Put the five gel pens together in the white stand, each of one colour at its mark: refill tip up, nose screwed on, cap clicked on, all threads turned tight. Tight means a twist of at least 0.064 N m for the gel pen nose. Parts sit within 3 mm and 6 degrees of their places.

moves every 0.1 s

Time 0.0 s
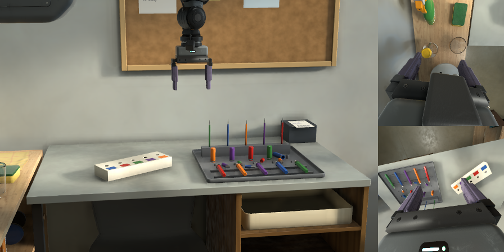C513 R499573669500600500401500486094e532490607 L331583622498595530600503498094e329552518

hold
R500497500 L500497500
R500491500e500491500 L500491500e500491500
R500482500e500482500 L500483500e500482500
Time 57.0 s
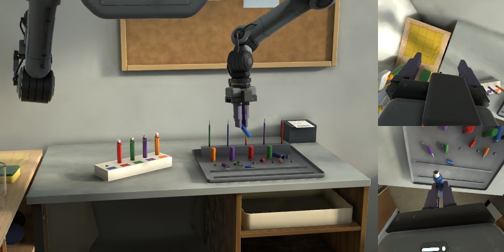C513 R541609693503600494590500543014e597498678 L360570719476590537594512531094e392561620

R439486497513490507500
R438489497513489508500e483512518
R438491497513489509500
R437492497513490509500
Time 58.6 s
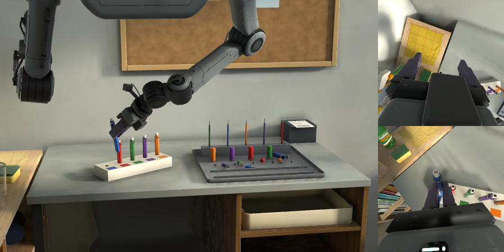C513 R435613685435567536548500588014e544535694 L360570719476590537594512531094e392561620

R476523499507491513500e487522479
R486522499506492511500e492518481
R493518499504494508500e497514484
R498513500502496505500e500510488
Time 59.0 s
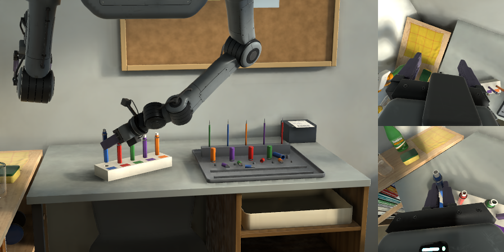C513 R427623684421552532537500593014e540543686 L360570719476590537594512531094e392561620

R500507501
hold
hold
hold
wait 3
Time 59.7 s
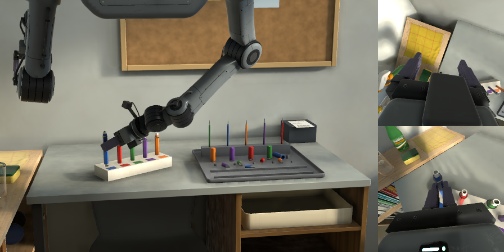C513 R427624684420551531536500593014e540544685 L360570719476590537594512531094e392561620

R501502500
R502504501
R501504501
R500504500
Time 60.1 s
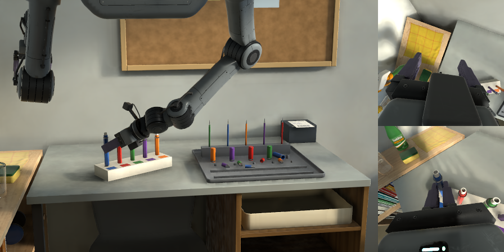C513 R427625684420551531536500593014e540544684 L360570719476590537594512531094e392561620

R500505500
R501506500
R501504500
hold
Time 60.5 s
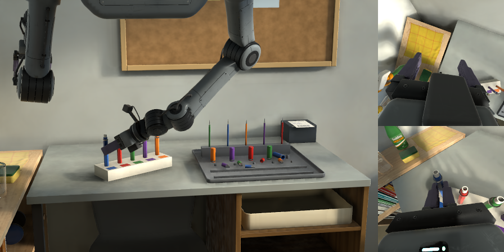C513 R427627684420551531536500593014e539545683 L359570719476590537594512531094e392561620

hold
R501505501
R501510501500500500500
R501512500
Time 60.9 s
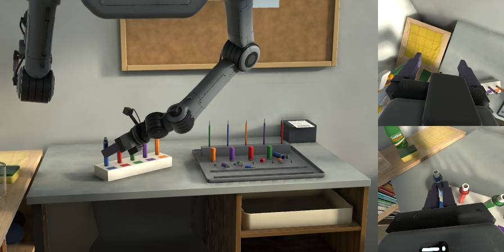C513 R427630684419550531536501593014e538546682 L360570719476590537594512531094e392561620

R501512500
R501510500
R501507501
hold
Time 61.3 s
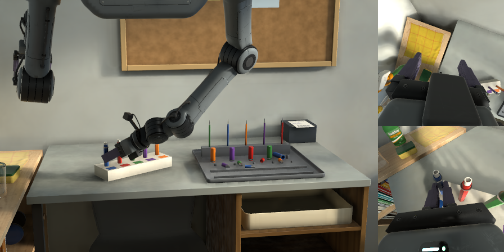C513 R427633684419550531536501593014e537548680 L360570719476590537594512531094e392561620

hold
R501501500501500500510
hold
R501501501500500499500
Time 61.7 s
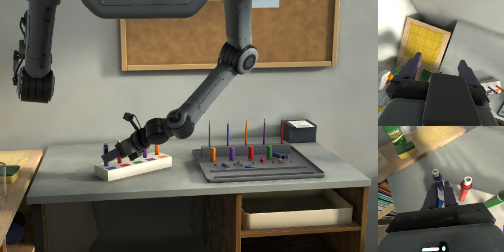C513 R427634684419550531536500593018e536548680 L360570719476590537594512531094e392561620

hold
hold
hold
hold
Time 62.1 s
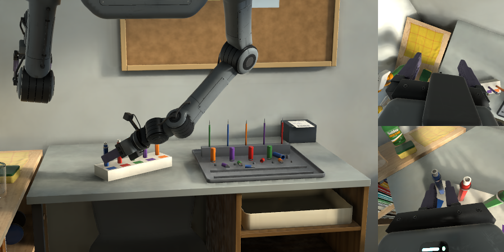C513 R427634684420551531536500593024e537548680 L360570719476590537594512531094e392561620

hold
hold
R499500499
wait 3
R505493498
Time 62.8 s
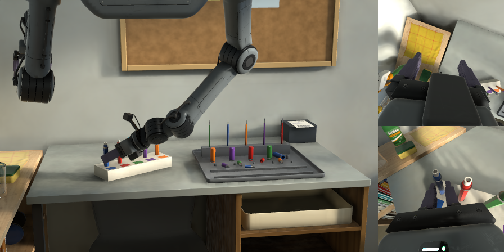C513 R427634684420551531536500593024e536548680 L360570719476590537594512531094e392561620

R509486496500500500493
R512478496
R512471496
R510461499499500498500
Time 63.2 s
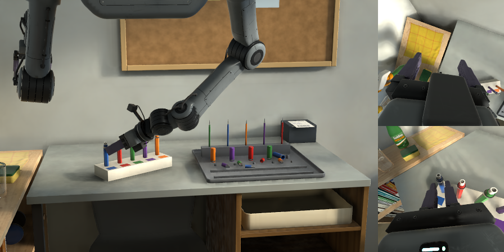C513 R432624682420551531536500593017e544544684 L360570719476590537594512531094e392561620

R509454503498500495500
R512449508497500493500e524468526
R518447511496500491500e526461527
R524450515495500489500
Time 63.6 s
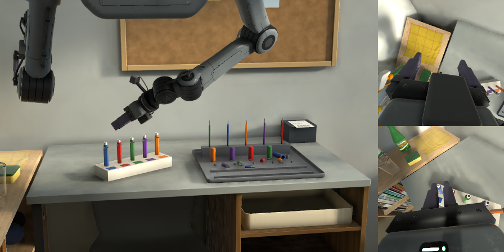C513 R438603685426560529536500593017e555530694 L360570719476590537594512531094e392561620

R528453518495500489497
R533458523496500489500
R537463527496500489500
R541469530495500488500
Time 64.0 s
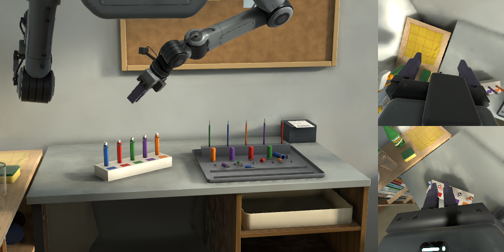C513 R452584695436573525536500593017e568510701 L360570719476590537594512531094e392561620

R544476532495500488500e521449506
R547482535495500488500e521454500
R549488536495501488500e521461495
R550495537495501488500
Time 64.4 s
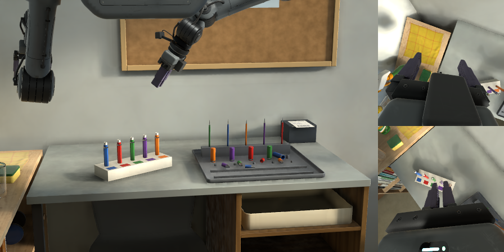C513 R472575709450584520537499593014e578490701 L360570719476590537594512531094e392561620

R550501538495500488500
R550508537494500488500
R549513537495501488500
R546521535495501488500
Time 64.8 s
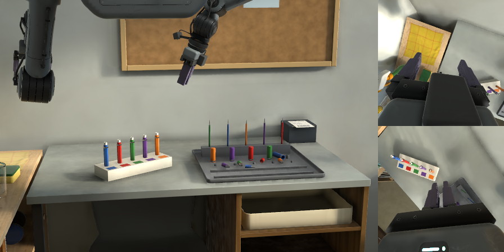C513 R493578725465593514537500593014e583483697 L360570719476590537594512531094e392561620

R543528532495500489500
R538535527496500489500e488503510
R533539522496500489500
R523539517496500489500
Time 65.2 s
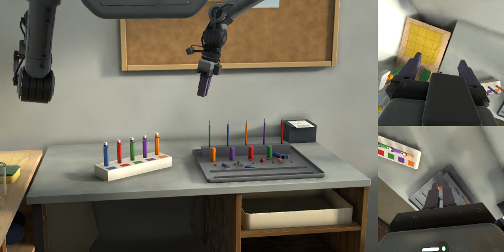C513 R510592738481598507537500593014e579485701 L360570719476590537594512531094e392561620

R516538510496501489500
R510533505497501489500
R507527503497500491500
R504519502498500494500
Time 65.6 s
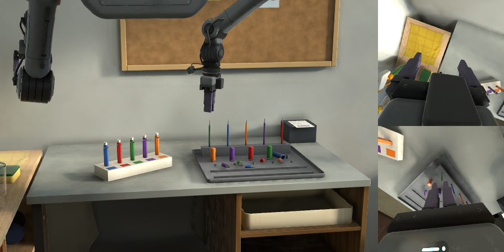C513 R515607741496600501537500593014e567492708 L360570719476590537594512531094e392561620

R502513500499500496500
R501507499
R500502500500500499500
hold
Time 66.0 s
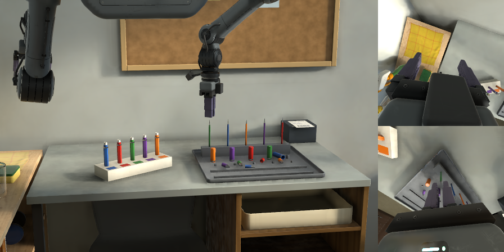C513 R516610741500600500537500593014e564494709 L360570719476590537594512531094e392561620

hold
hold
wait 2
R501507499
R501513499
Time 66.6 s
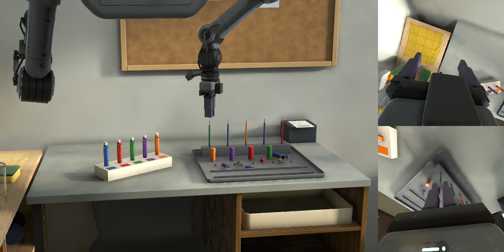C513 R516611741500600500537500593014e564494709 L360570719476590537594512531094e392561620

R500518499
R500519500
R500516499
R500511500
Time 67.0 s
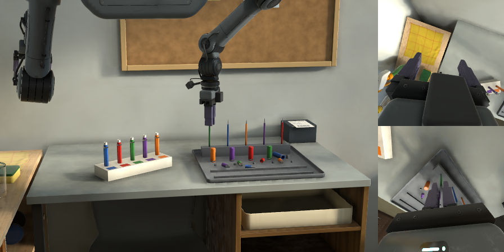C513 R516619740500600500537500593014e561499709 L360570719476590537594512531094e392561620

R500507501
R500504500
R500502500
hold
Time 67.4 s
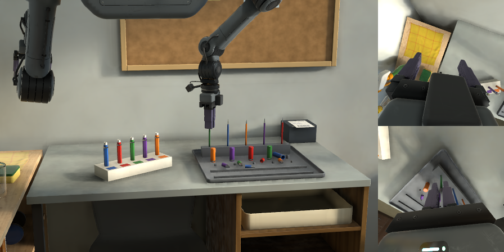C513 R516621740500600500537500593014e560500709 L360570719476590537594512531094e392561620

hold
R500500500500500500486
hold
hold
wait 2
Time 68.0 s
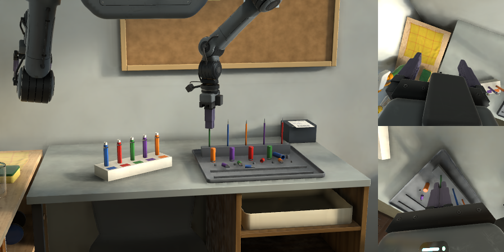C513 R516621740500600500537500593004e560500709 L360570719476590537594512531094e392561620

hold
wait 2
R500492500500500500504
R500483500
R500474501
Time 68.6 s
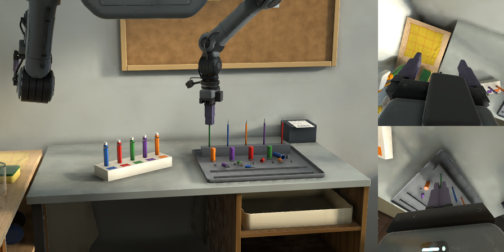C513 R516616741500600501537500593005e562498709 L360570719476590537594512531094e392561620

R499469499
R491463494e508477501
R480461488e501477504
R468465481
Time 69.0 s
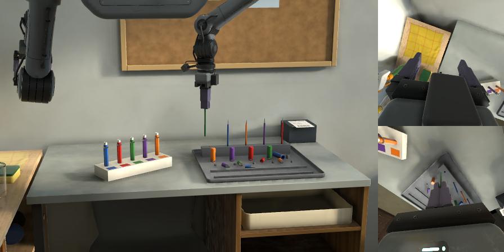C513 R510600737500600501537499593005e565489709 L360570719476590537594512531094e392561620

R459471475
R454478471
R452484470
R451489470
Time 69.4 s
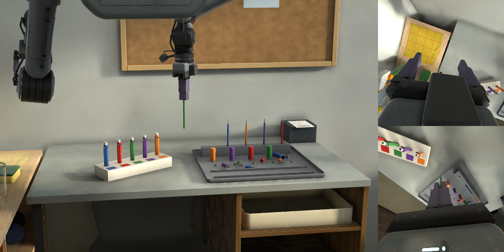C513 R490591724500600501537499593005e556487713 L360570719476590537594512531094e392561620

R451491470
R450493469
R451496469499499500500
R453498471e453503505
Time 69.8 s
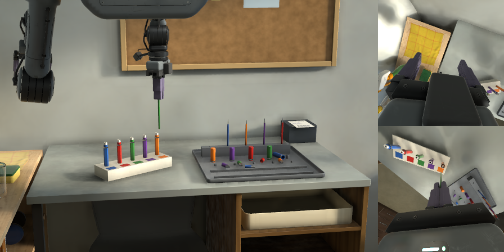C513 R468588711500600500536500593005e537489717 L360570719476590537594512531094e392561620

R457500473e455504502
R462501476
R467502479e464501498
R473503484e468493498
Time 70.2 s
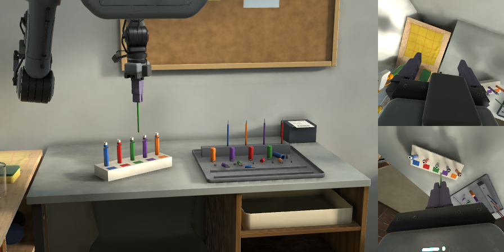C513 R452589701500600500536500593005e519490717 L360570719476590537594512531094e392561620

R479505488e474497497
R487506492
R493505495
R497503498
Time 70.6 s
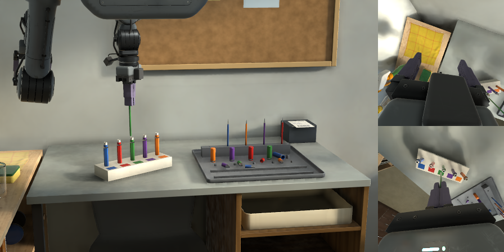C513 R447591697500600500536500593005e511490716 L360570719476590537594512531094e392561620

hold
hold
R500500500
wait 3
R501500504
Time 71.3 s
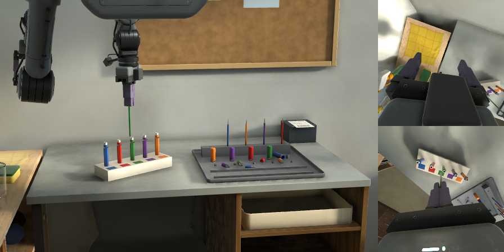C513 R447591697500600500536500593005e511491716 L360570719476590537594512531094e392561620

R503501508
R503501508
R501502505
R500503502
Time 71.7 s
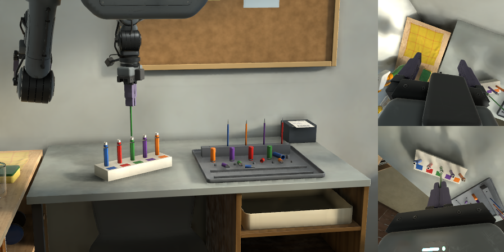C513 R448592700500600500536500593005e512491716 L360570719476590537594512531094e392561620

R500504501
R500505500
R500505500
R500503500
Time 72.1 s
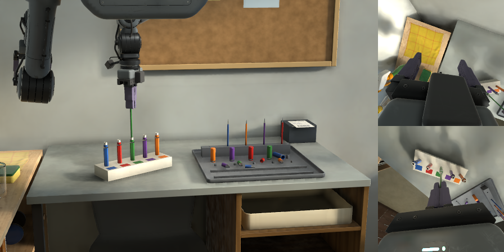C513 R448594700500600500536500593005e512492716 L360570719476590537594512531094e392561620

hold
hold
R500507500
R500515500
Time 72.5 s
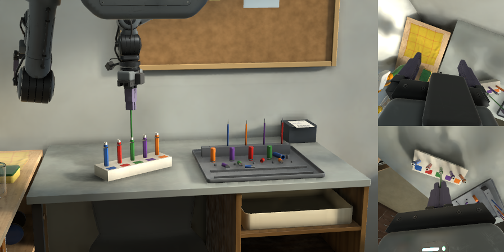C513 R448596700500600500536500593005e511493716 L360570719476590537594512531094e392561620

R500525499
R500532500
R500535500
R500535500
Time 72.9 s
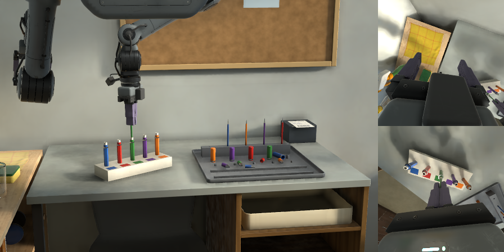C513 R448610700500600499536501593005e509501714 L360570719476590537594512531094e392561620

R500530500
R500523500
R500514501
R500506500
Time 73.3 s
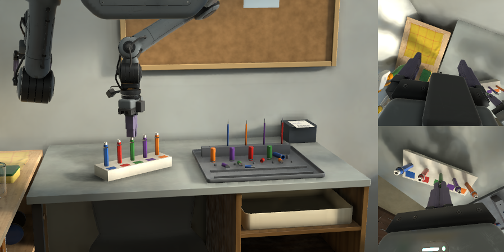C513 R448619700500600500536500593005e508507711 L360570719476590537594512531094e392561620

R500502500
hold
hold
R500500500500500500510
hold
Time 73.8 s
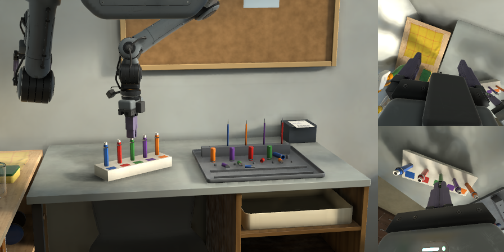C513 R448619700500600500536500593005e508507711 L360570719476590537594512531094e392561620

hold
hold
hold
hold
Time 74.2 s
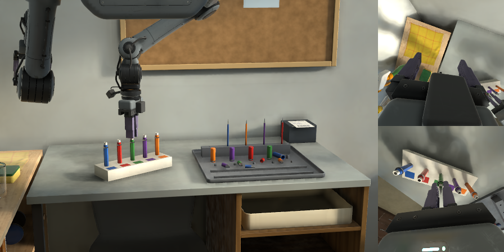C513 R448619700500600500536500593015e508507711 L360570719476590537594512531094e392561620

R500492500
R500483500
R504475502
R510471505
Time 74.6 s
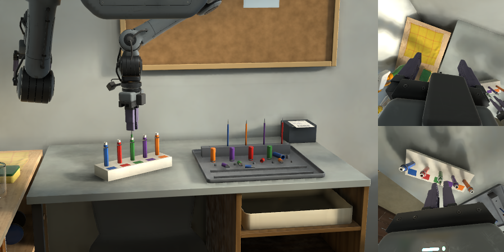C513 R448613701500600500536500593015e510503713 L359570719476590537594512531094e392561620

R525475513
R540483521
R551490525e547480508
R555493527
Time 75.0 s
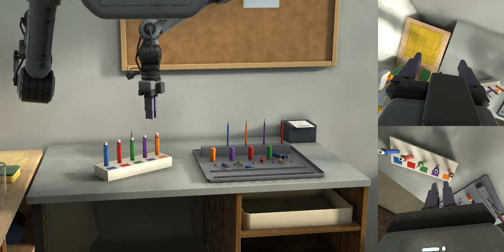C513 R467604710500600500536500593015e526495717 L360570719476590537594512531094e392561620

R555495527500500500500
R555497527
R555499527
R555500527
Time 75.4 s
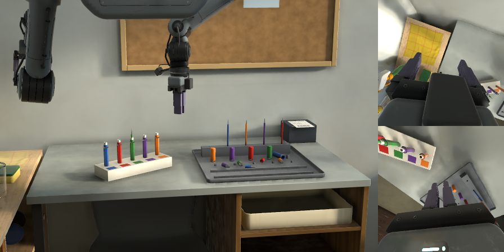C513 R491603722500600500536500593015e548489716 L360570719476590537594512531094e392561620

R555501528
R554503527e539499485
R552504526e535502484
R550505524500501500500
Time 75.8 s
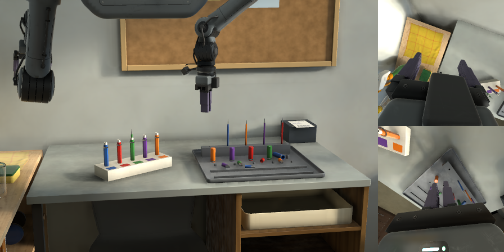C513 R515604734500600500537500593015e565488709 L360570719476590537594512531094e392561620

R544506522
R537507519e515504491
R529508515e512509491
R523509511
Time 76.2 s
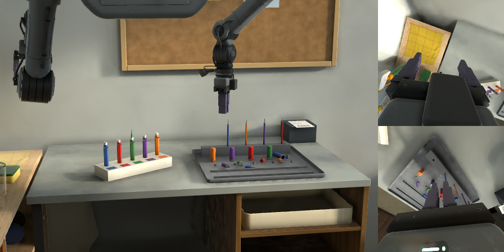C513 R529607741500600500537500593015e572489705 L360570719476590537594512531094e392561620

R515509507
R508508505
R502505502
hold
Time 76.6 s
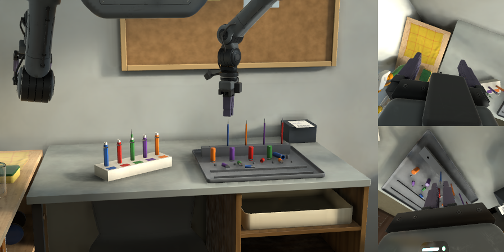C513 R533610743500600500537500593015e573491704 L360570719476590537594512531094e392561619

R500500500
hold
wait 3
R500507499
R501513499
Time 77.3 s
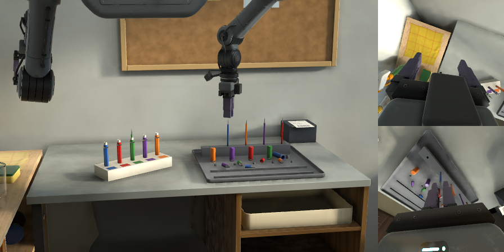C513 R533612743500600500537500593015e572492704 L360570719476590537594512531094e392561619

R500517499
R500518500
R500517499
R500512500
